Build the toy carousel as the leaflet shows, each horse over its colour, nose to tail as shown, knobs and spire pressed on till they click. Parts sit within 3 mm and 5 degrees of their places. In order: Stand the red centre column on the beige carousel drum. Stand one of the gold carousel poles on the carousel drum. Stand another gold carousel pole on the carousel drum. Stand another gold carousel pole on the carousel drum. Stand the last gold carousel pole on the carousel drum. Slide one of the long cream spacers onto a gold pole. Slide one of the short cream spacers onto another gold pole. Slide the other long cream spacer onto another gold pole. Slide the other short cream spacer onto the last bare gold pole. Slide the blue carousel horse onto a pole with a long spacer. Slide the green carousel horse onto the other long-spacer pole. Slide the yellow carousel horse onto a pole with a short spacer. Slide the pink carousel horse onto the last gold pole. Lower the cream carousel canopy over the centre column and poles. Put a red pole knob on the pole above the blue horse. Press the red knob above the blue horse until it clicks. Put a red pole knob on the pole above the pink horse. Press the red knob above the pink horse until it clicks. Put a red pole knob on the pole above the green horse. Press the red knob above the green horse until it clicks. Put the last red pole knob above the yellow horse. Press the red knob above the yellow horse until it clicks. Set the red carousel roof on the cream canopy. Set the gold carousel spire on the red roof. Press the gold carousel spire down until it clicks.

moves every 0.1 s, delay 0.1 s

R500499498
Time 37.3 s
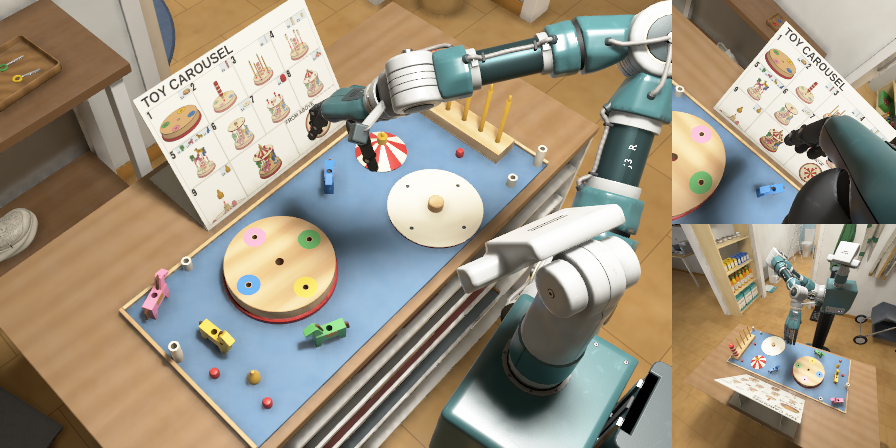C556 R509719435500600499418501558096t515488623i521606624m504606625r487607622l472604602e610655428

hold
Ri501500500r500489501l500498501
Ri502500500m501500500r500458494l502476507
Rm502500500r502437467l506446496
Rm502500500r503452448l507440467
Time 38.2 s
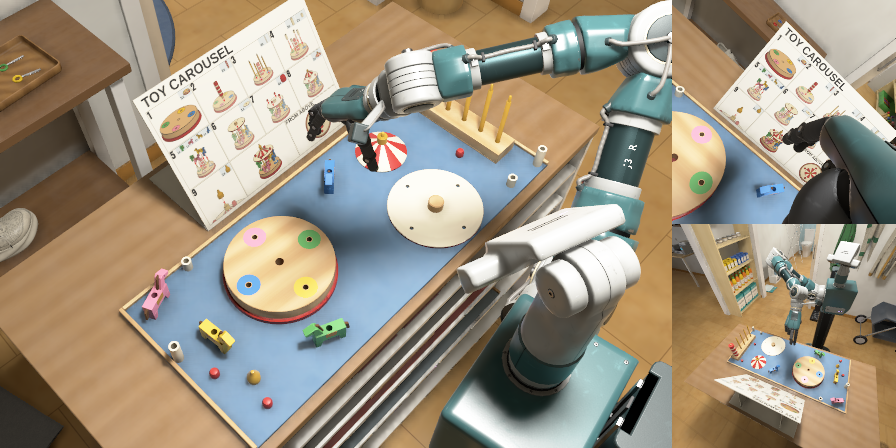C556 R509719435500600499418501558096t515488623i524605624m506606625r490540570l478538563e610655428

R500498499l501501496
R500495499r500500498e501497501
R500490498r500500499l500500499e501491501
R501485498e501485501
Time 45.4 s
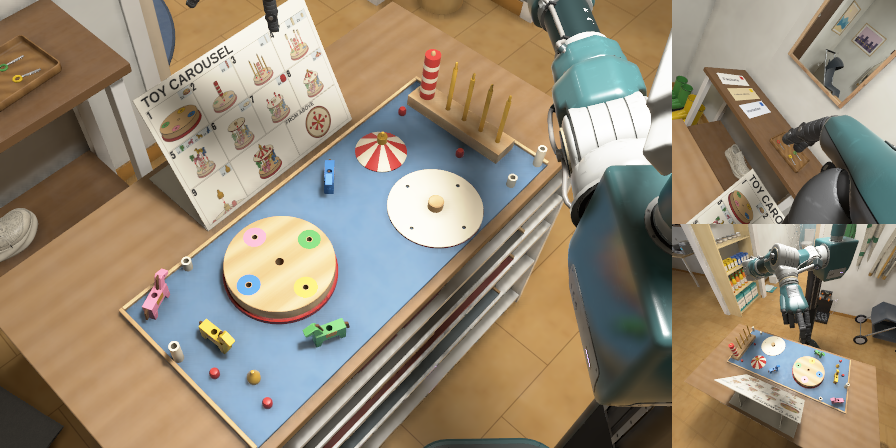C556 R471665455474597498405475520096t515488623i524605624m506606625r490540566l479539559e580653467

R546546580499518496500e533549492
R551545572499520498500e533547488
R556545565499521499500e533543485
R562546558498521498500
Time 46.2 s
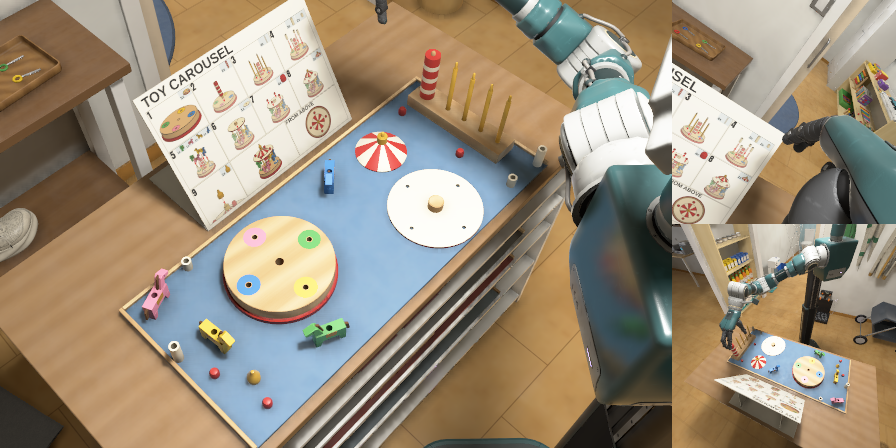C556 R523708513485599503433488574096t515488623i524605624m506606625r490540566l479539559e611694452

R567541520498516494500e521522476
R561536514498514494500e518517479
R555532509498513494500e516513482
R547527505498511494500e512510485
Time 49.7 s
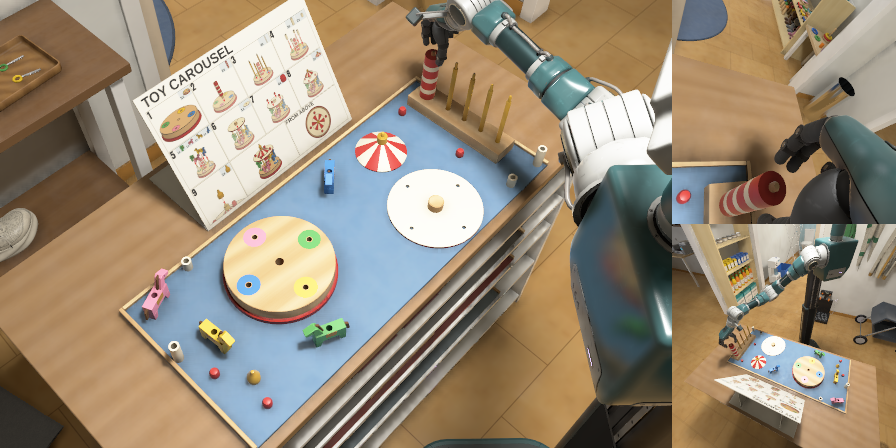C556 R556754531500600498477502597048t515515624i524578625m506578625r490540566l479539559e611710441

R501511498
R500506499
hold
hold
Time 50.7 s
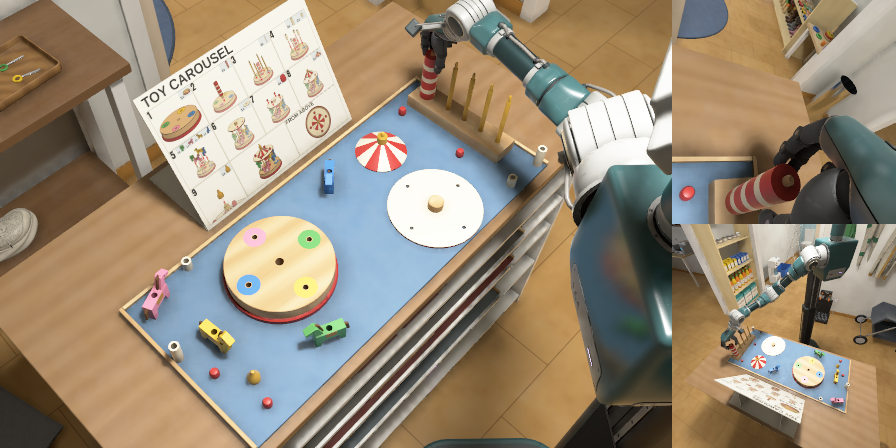C556 R556759531500600498477501597040t515519624i524574625m506574625r490540566l479539559e610711440

Rt500504500i500495500m500495500
Rt500504500i500495500m500495500
Rt500504500i500495500m500495500
Rt500501500i500499500m500499500
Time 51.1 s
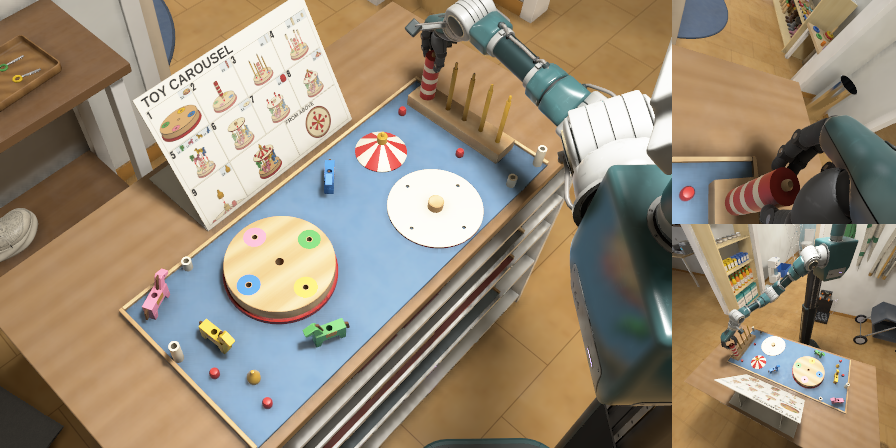C556 R556759531500600498477501597030t515523625i524568626m506568626r490540566l479539559e610711440

Rt500508498i499497499m500498498r500500499l500500499
Rt501515496i499494498m500495497r500500497l500500497
Rt501518495i499492498m500492497l501500497
Ri499491498r500500497
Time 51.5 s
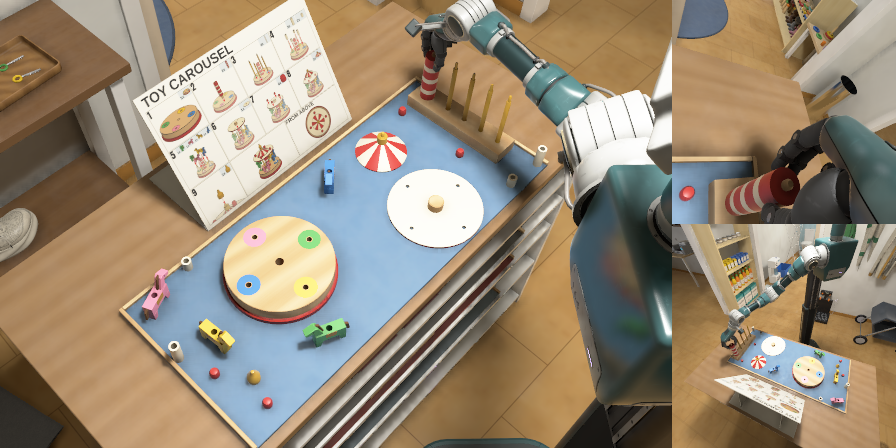C556 R556759531500600498477501597027t515525624i524568625m506567625r490540564l479539557e610711440

Rm500491498r500500497l501501498
Rl501500498
R500497498m499491497r500500497l500500498
R500494498l500500498
R500485499r500501497l500500498
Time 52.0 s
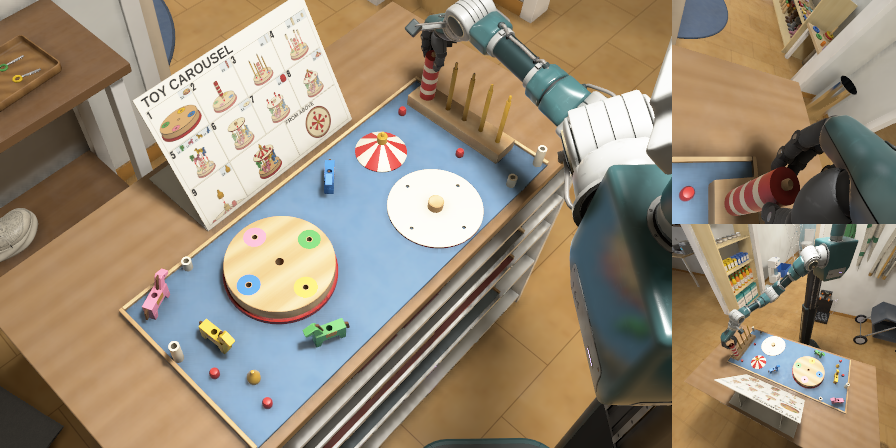C556 R556759531500600499477501597027t515525624i524567626m506567625r490540560l479539554e610711440

R498476497500499500500
R490472485500495500500i499491497m500492497l500501499
R482474472500489500500r499501498l500501499
R475480463500485500500
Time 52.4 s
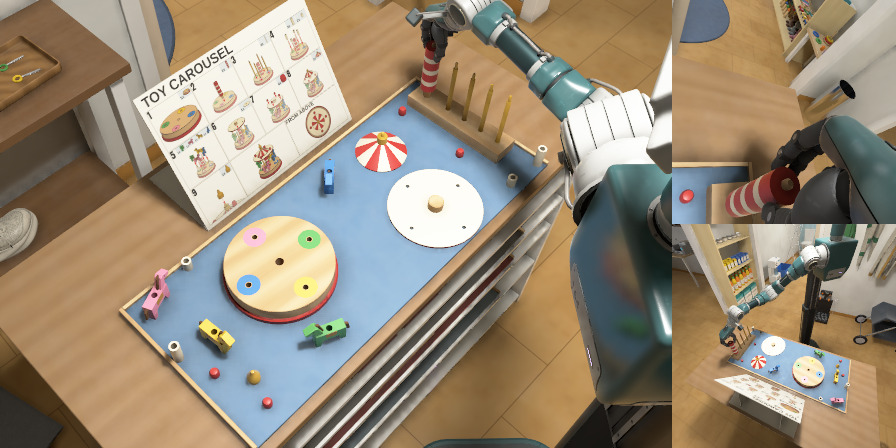C556 R554750529500600499474501597027t515525624i524567625m506567625r491541558l479540552e612710440

R472485459499484500500
R470488456499483500500r500502499l500501499e507499497
R470488456499482500500
R471488456499482500500
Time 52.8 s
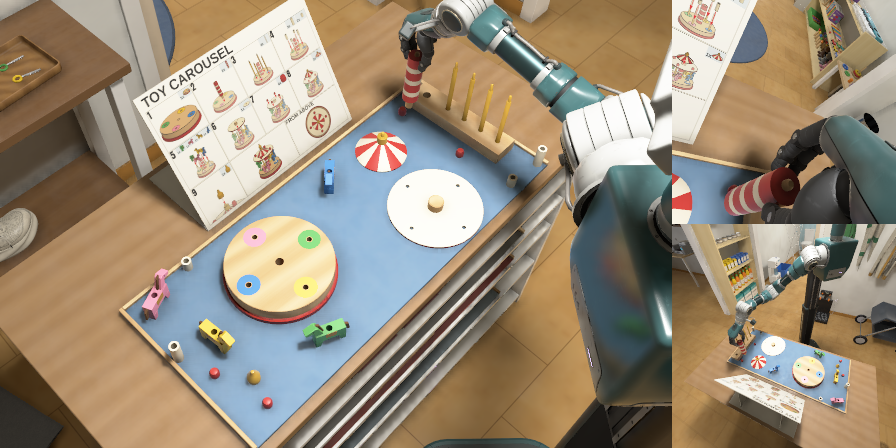C556 R542742510500600499449501586027t515525624i524567625m506566625r490543556l478541551e617710437

R470488457499483501500
R470489456499483500500
R470491456500482500500
R470493456500482501500
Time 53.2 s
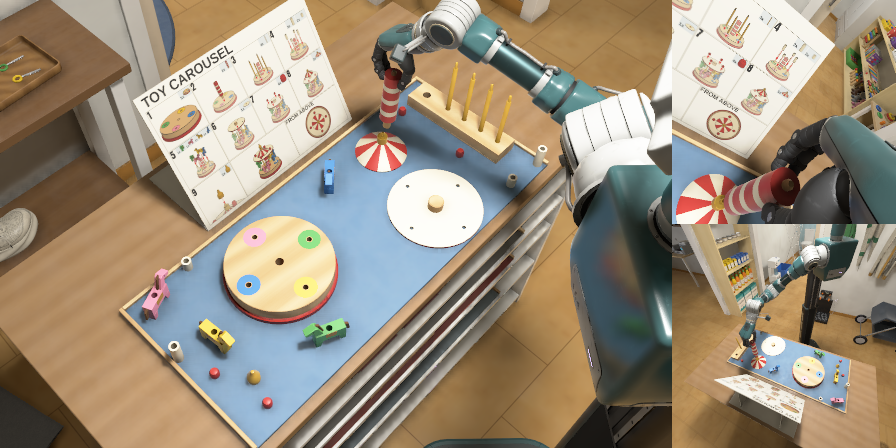C556 R531738494500600499431501573027t515525624i524567625m506566625r490543556l478541551e617710437

R470495456499482501500
R469497456499482500500
R469500456499482500500
R470503456499483501500
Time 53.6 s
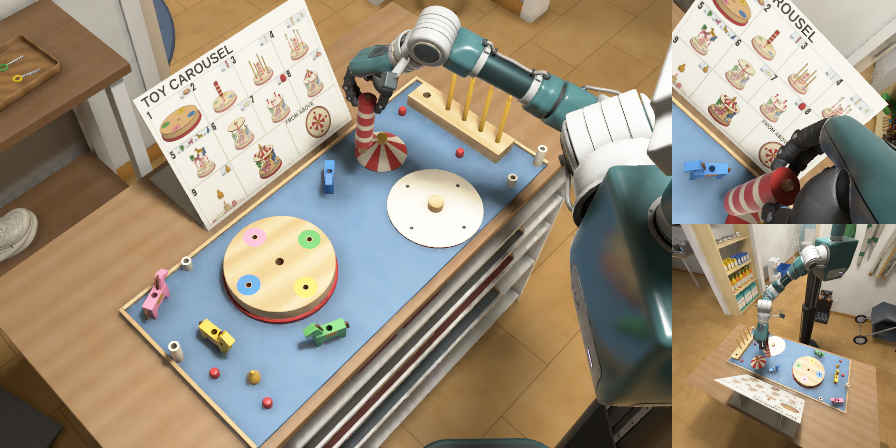C556 R518735475500600499414501552027t515525624i524567625m506566625r490543556l478541551e614710439

R471505456500483501500
R471507456500483500500e484498509
R471508456500483500500e482497510
R471510457499482501500
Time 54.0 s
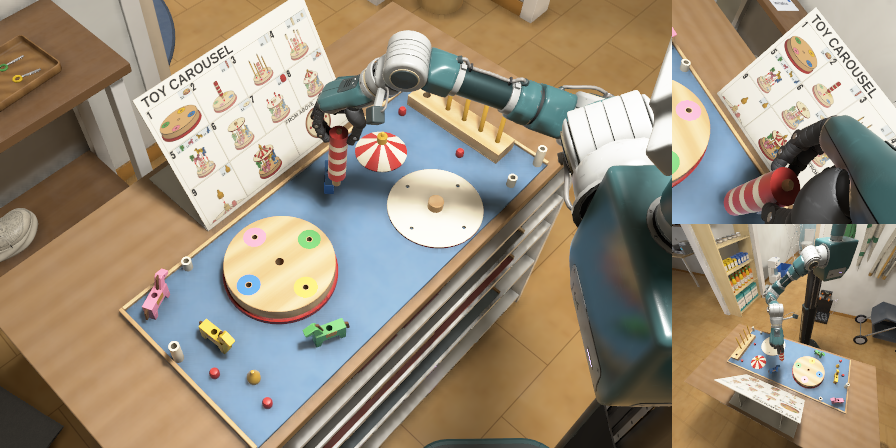C556 R505738456500600499404500528027t515525624i524567625m506566625r490543556l478541551e608710442

R471511457499482501500
R471512458500483501500
R472511458500484501500
R474510461500485501500
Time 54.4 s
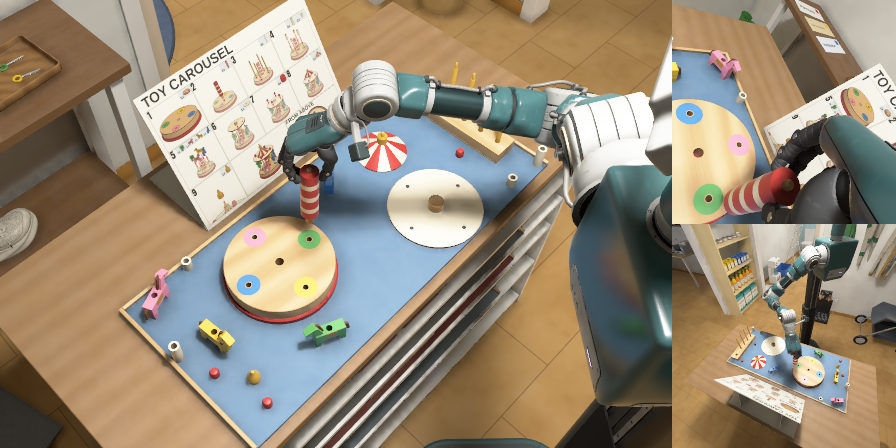C556 R493742438500600499400500502027t515525624i524567625m506566625r490543556l478541551e598710444

R477509466500486500500
R482507473499489500500
R488504481499493501500
R495502489500496501500
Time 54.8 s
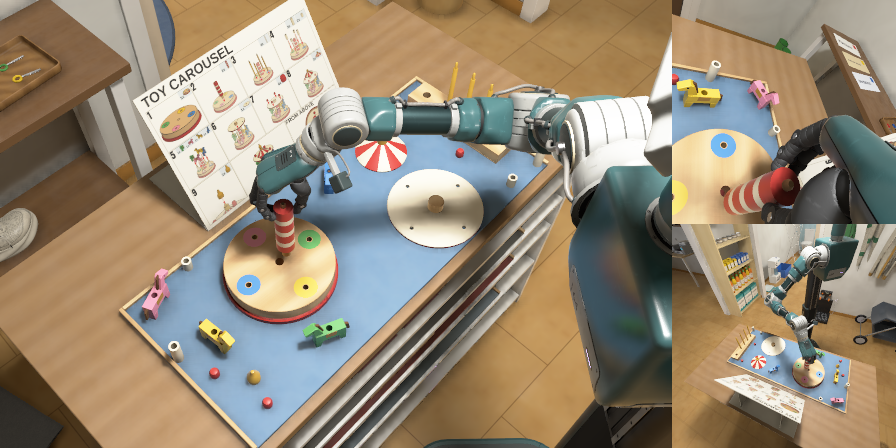C556 R482747423500600499402500481027t515525624i524567625m506566625r490543556l478541551e586711444

R499500496
hold
hold
hold
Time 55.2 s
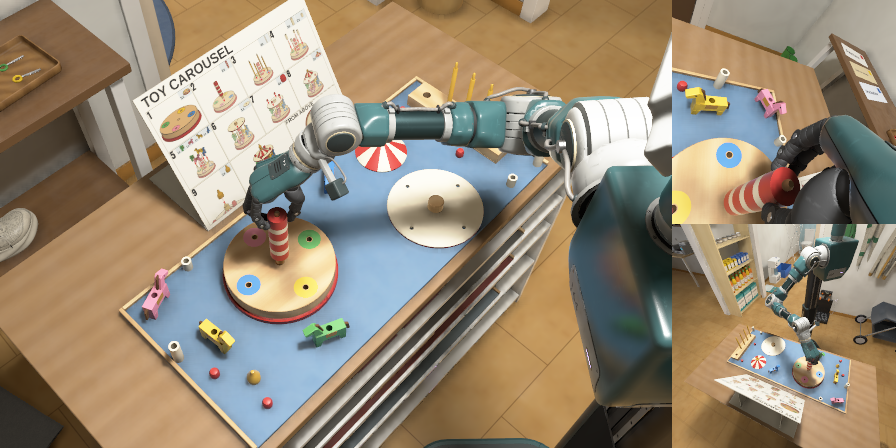C556 R481747421500600499403499478027t515525624i524567625m506566625r490543556l478541551e584712443

hold
R502499499
R503499499
hold
hold
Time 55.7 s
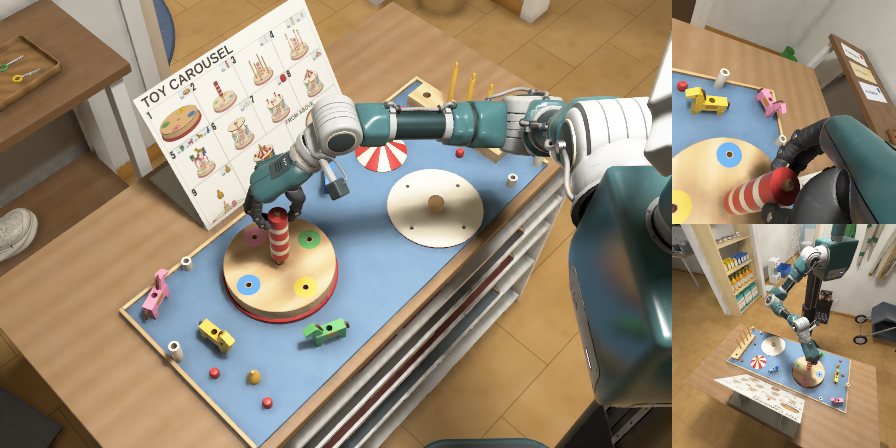C556 R481747421500600499403499478027t515525624i524567625m506566625r490543556l478541551e584712443

hold
R499500500
R498501500
R499502500
R501504499
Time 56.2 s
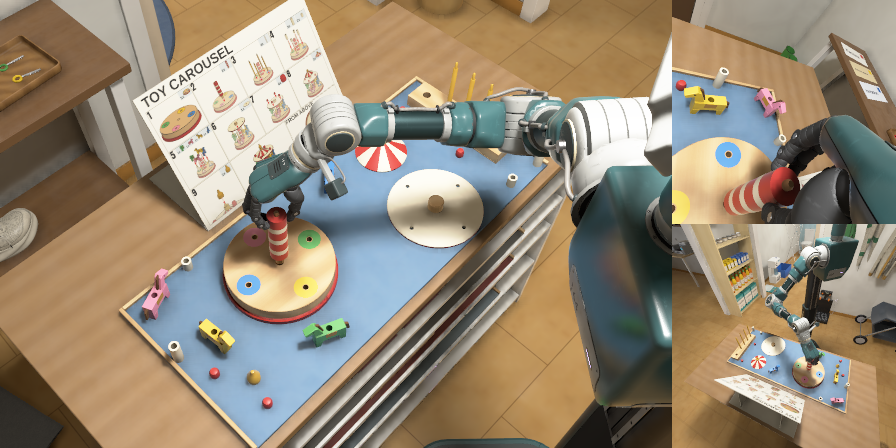C556 R480748421500600499403499478027t515525624i524567625m506566625r490543556l478541551e584712443

R501507498
R500510496501500499500
R499510496502500499500
R499509497502500499500
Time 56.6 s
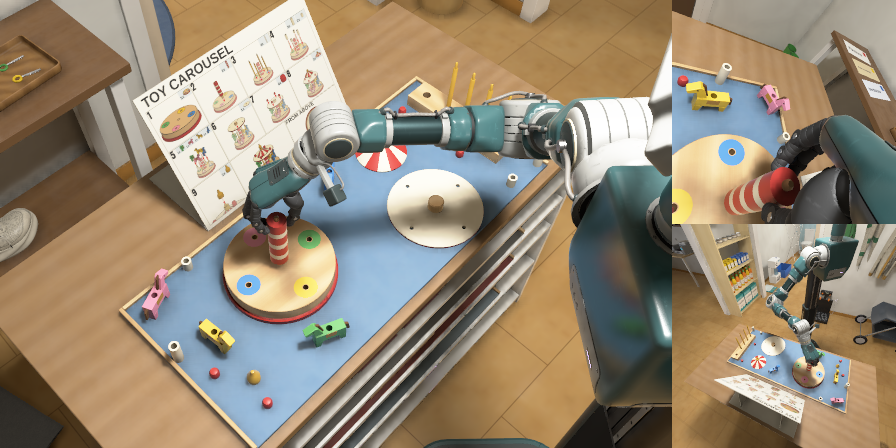C556 R480752420501600500403501478027t515525624i524567625m506566625r490543556l478541551e584713442

R500507498
R501506499
hold
hold
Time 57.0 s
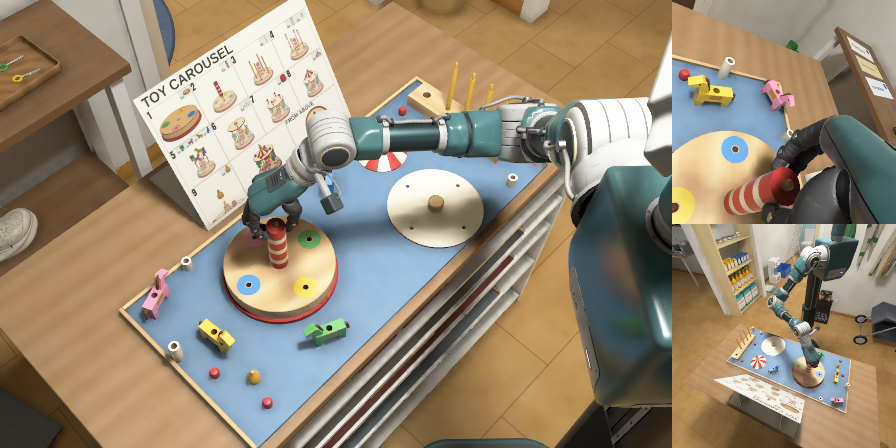C556 R480755420501600501403501478027t515525624i524567625m506566625r490543556l478541551e583714441

hold
R501500499t501509498i499495499m500496499
Rt501500500i500499500m500499500
Rt500499500i500501500m500501500
Rt500499500i500502500m500502500
Rt500499500i500502500m500503500
Rt500498500i500503500m500503500
Rt500492500i500508500m500509500r500498504l500500502
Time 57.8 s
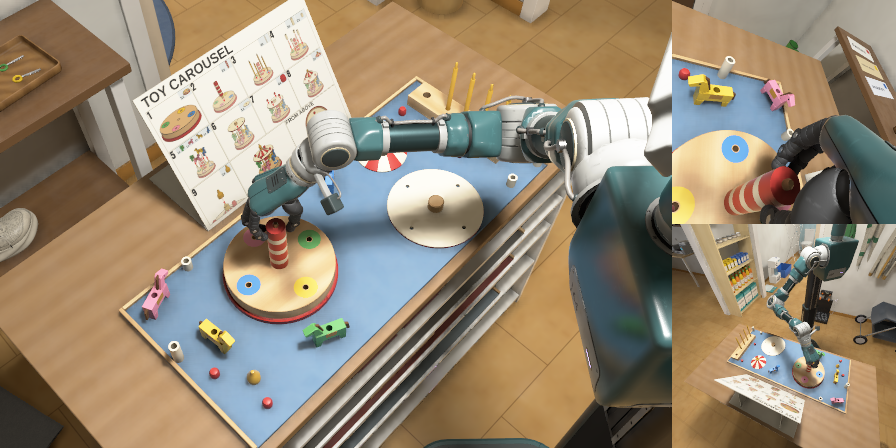C556 R480755420501600501403501478032t516522624i524570625m506569625r490543556l478541551e583714441

Rt500493500r500499503l500499503
Ri500505500m500506500r500498507l501498506
Rr500499504l500499504
Rr500500504l500500503
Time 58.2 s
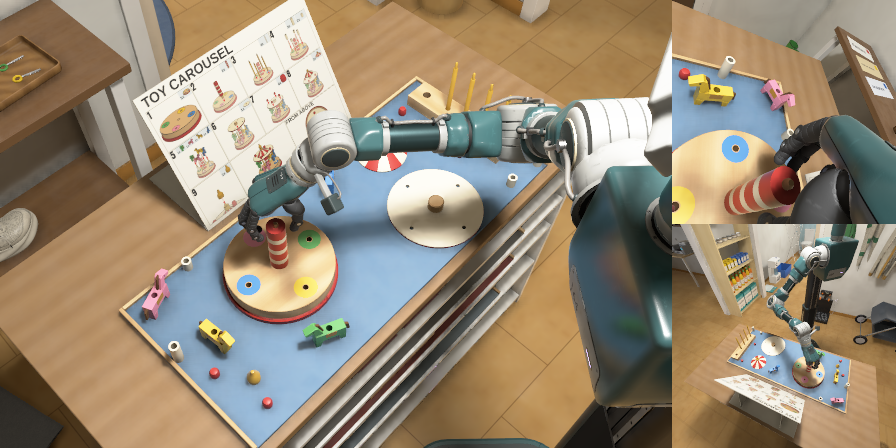C556 R480755420501600501403501478047t515516624i524577625m506578625r490541562l479540556e583714441

Rr500500502l500500502
R502492499r500500502
R502479499l501500501
R508471503500503500500r500499501l501500501
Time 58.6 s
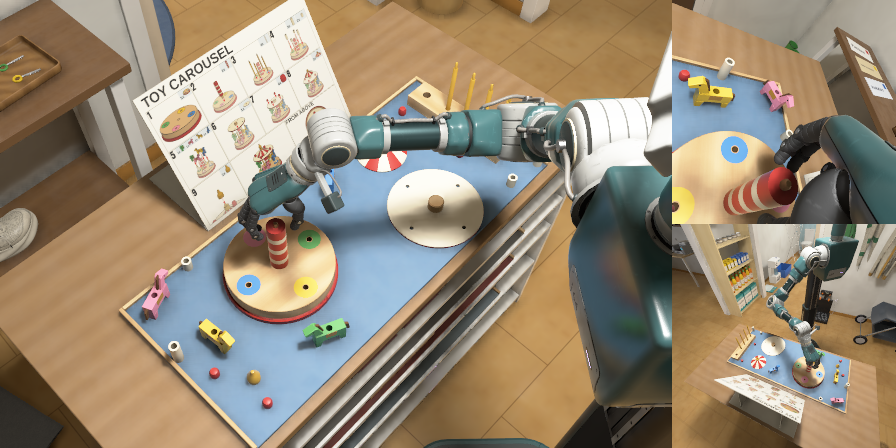C556 R480753420501600501403501478048t516515624i524578625m506578625r490541564l478539558e583714441

R519471510500509500500r500499501
R531479518499514500500e531496503
R538489523499516501500r500500501l500500501
R541497525499518501500
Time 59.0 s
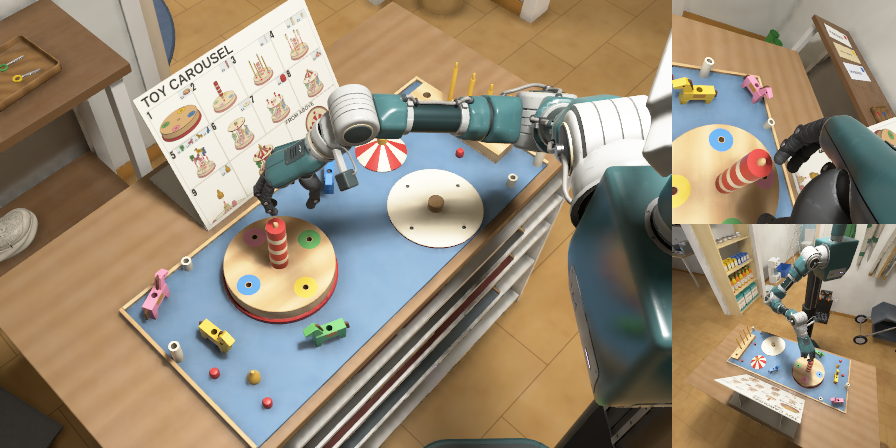C556 R491742428501600500400501496048t516515624i524578625m506578625r490540566l479539559e595711444

R541498525500519500500
R541498525500519500500
R540499526500518500500
R541500526499518500500
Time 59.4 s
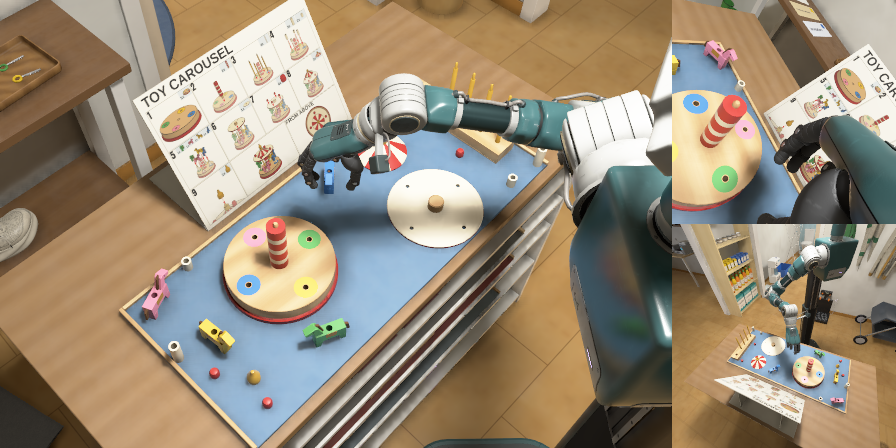C556 R509742440500600499403500523048t516515624i524578625m506578625r490540566l479539560e613711438

R541499526499519500500
R541499526500519500500
R541500526500519500500
R541500527500519500500
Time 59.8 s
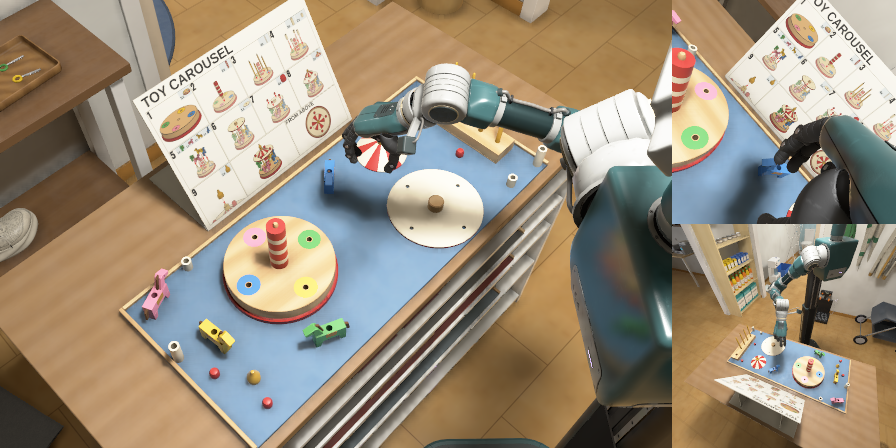C556 R524742450499600498411500547048t516515624i524578625m506578625r490540566l479539560e624712430

R540500526500518500500
R540501526500518500500
R540502526500519500500
R540502526500519501500
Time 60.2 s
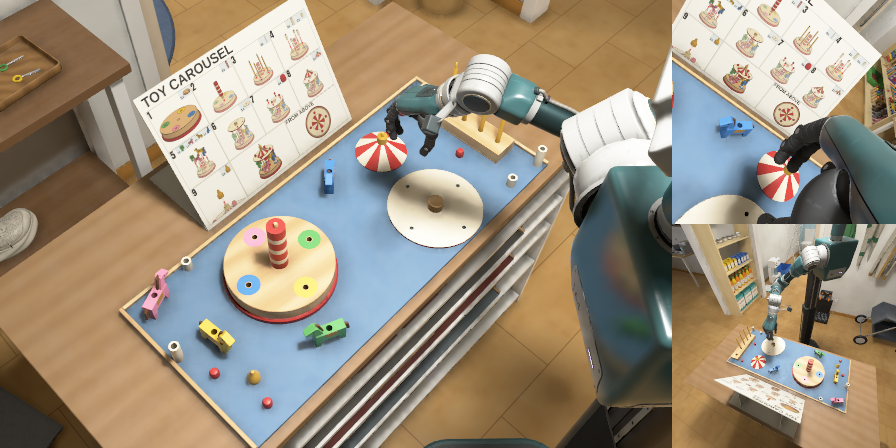C556 R544742464497600497430500572048t516515624i524578625m506578625r490540566l479539560e637712417

R539502526501518501500
R539502526501518500500
R540502526500519500500
R540502526500519500500
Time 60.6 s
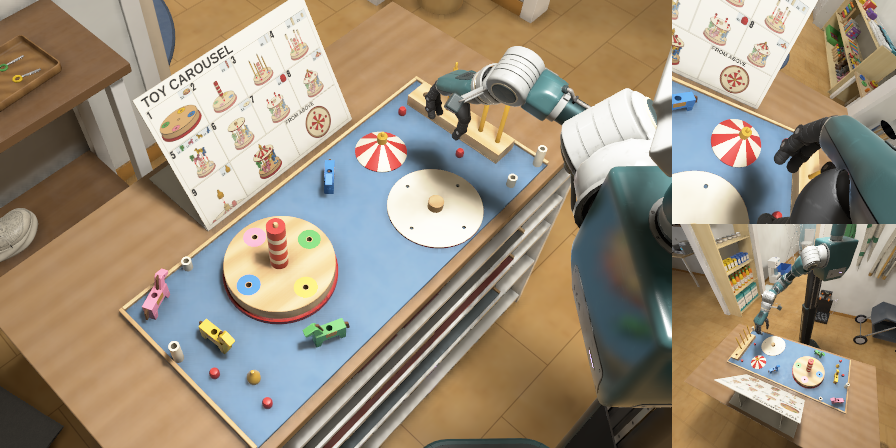C556 R559743474496600498450499586048t516515624i524578625m506578625r490540566l479539560e641712410

R539502526501518500500
R539503526501518500500
R539503526501519501500
R537502525501518501500
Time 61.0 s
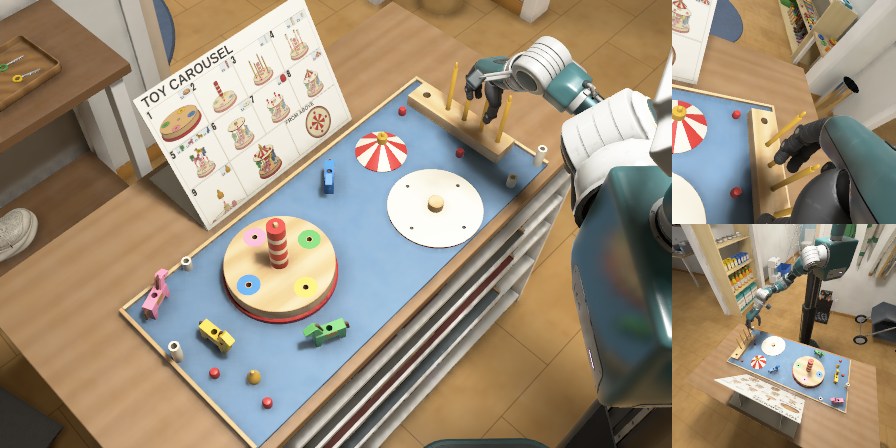C556 R579744488494600500479499598048t516515624i524578625m506578625r490540566l479539560e643713404

R534502522500516500500
R528501518500513500500
R520500514501510500500e500499505
R512500508501507499500
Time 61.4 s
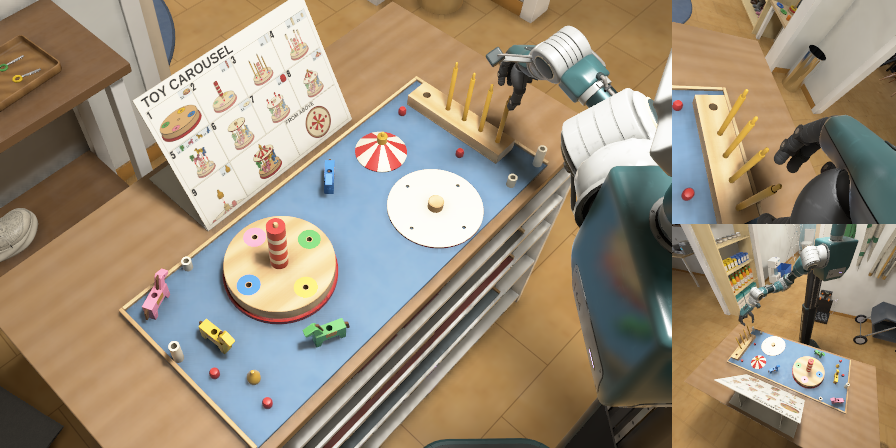C556 R590745496493600501497499600048t516515624i524578625m506578625r490540566l479539560e642713404

hold
hold
R499500499500500500500
R499500499
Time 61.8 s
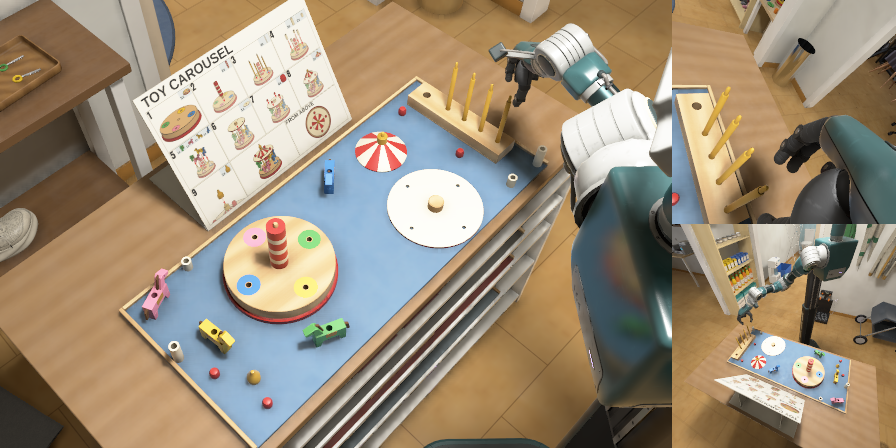C556 R592745497494600502502498600048t516515624i524578625m506578625r490540566l479539560e642713405

R498505499t499506500i500494500m500494500
R496514500t499511500i500489500m500489500
R497521500500501500500t500504500i499499500m500498500r500500499
R498522499t501509499i499497500m500496499r500500498l500500498
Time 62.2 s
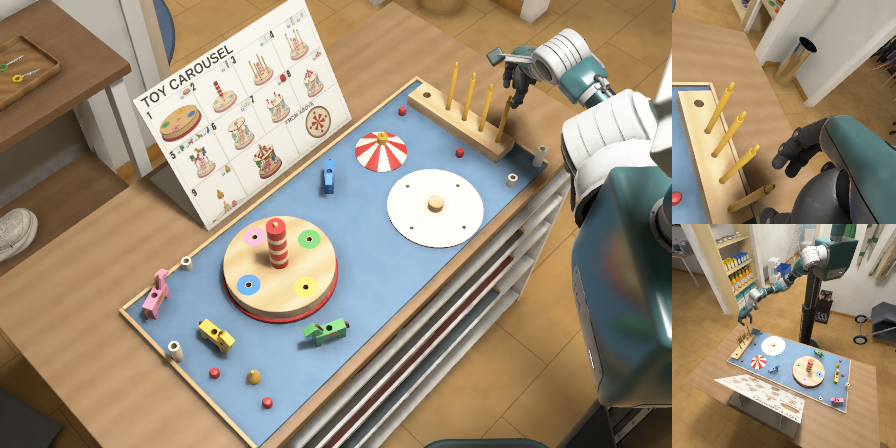C556 R592750498494600501502499600033t515522624i524570625m506571626r490540566l479539560e641714405

R499520498t500502500i500496500m500496500r499500500l500499500
R499515499t500503500i500495500r500500501
R499510499t500502500m500499500r500500501l500500501
Rt501510498i499496499m500496498r500500498l501501498
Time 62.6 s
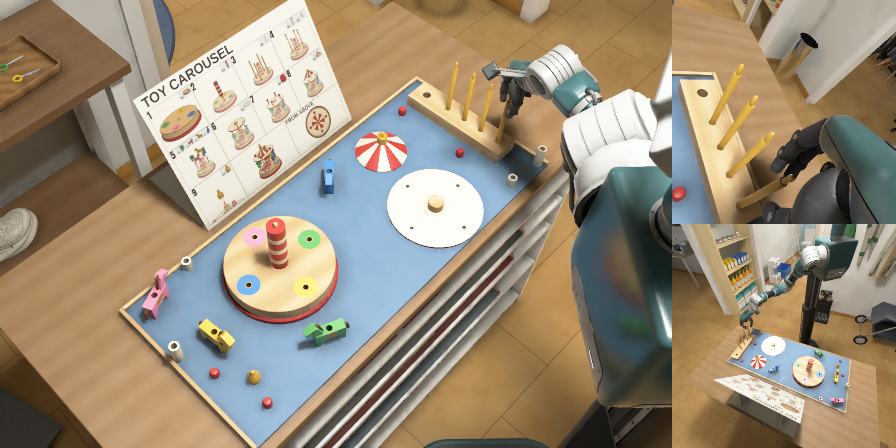C556 R592758498494600501503499600026t515526624i524567625m506567625r490540566l478539560e639717402

Rt499500500i500499500m500499500r500501500l501500500
Rt500503499i500497499m500497499r500500499l500500499
Rt499496501i501502500m500502501r500500501l500500501
Rt500497501
Ri500502501
R498499499
hold
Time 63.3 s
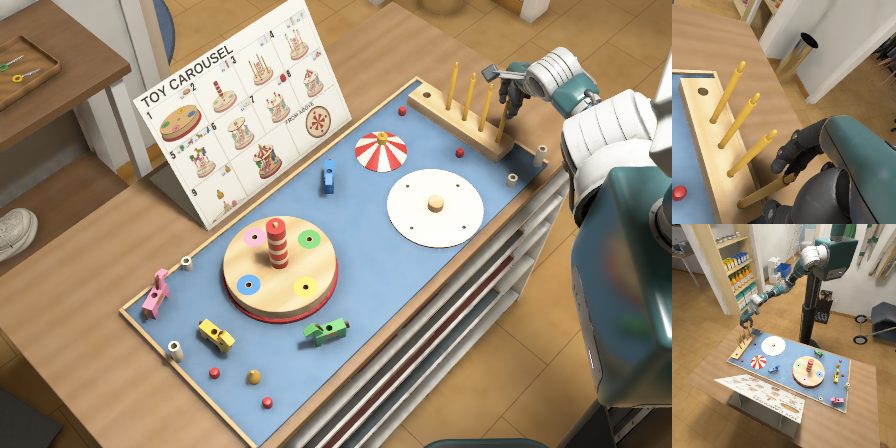C556 R592758498494600501503499600025t515527624i524567626m506567625r490540566l479539560e639717402

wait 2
Rt500505500i500494500m500495500
hold
Rt500505500i500494500m500495500
Rt500504500i500494500m500495500
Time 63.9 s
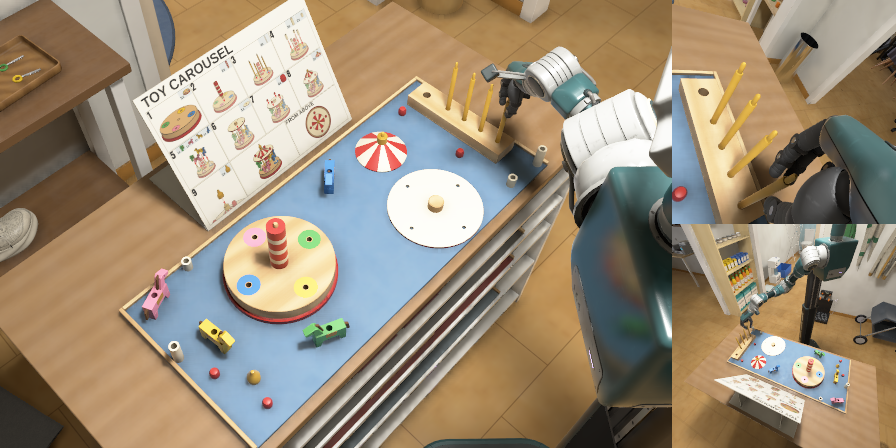C556 R591758498494600501503499600016t515531624i524561626m506563625r490540566l479539560e639717402

Rt500504500i500494500m500495500
Rt500504500i500494500m500495500
R499500499t500504500i500493500m500495500
Rt500505500m500495500
